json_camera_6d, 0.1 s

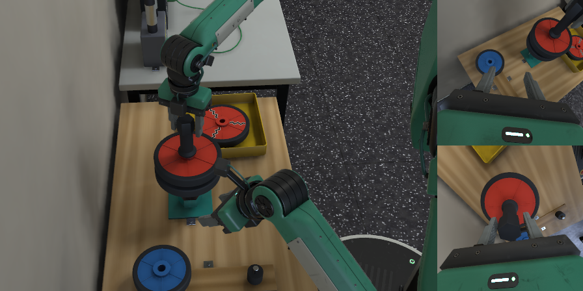R -75 -42 1197, 0 69 73, 93 28 -25, 52. L -7 129 1016, -53 22 82, 61 -58 54, 58. Camera 1125, 0 -69 -73
{"right": {"position": [-0.075, -0.042, 1.197], "rotation": [0.375, -0.673, 0.638, 0.927, 0.275, -0.254], "gripper": 0.052}, "left": {"position": [-0.007, 0.129, 1.016], "rotation": [-0.595, -0.786, -0.171, 0.608, -0.579, 0.544], "gripper": 0.058}}

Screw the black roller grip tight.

{"right": {"position": [-0.076, -0.043, 1.196], "rotation": [0.325, -0.687, 0.650, 0.946, 0.238, -0.222], "gripper": 0.052}, "left": {"position": [-0.007, 0.129, 1.016], "rotation": [-0.594, -0.786, -0.171, 0.608, -0.579, 0.544], "gripper": 0.058}}
